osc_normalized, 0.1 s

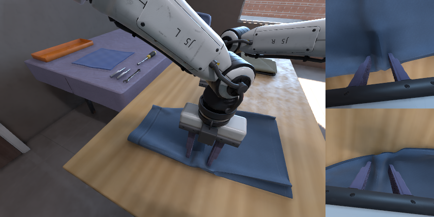R 563 -92 17, 0 0 -100, -23 -97 0, 50. L 373 -47 17, 0 0 -100, -23 -97 0, 49. Base. Head 11 42. Camera 151 16 388, 73 14 -67, 19 -98 0

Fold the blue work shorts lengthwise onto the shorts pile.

[0.000, 0.000, 0.000, 0.001, -0.003, 0.006, 0.25, 0.000, -0.002, -0.002, -0.001, -0.004, 0.003, 0.26, 0.000, 0.000, 0.000, 0.000, 0.000]
